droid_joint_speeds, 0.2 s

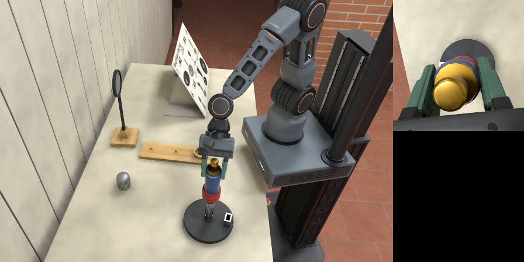R joints -25 6 129 56 30 -91, 398 243 1063, 20 55 -81, 94 -34 0, 44. Torso joints 556. Base. Camera 596 815 1753, -18 -73 -66, -98 21 4

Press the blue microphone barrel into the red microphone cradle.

[0.00, 0.05, 0.04, 0.15, -0.05, -0.18, 0.64, -0.001, 0.000, 0.000, 0.00]
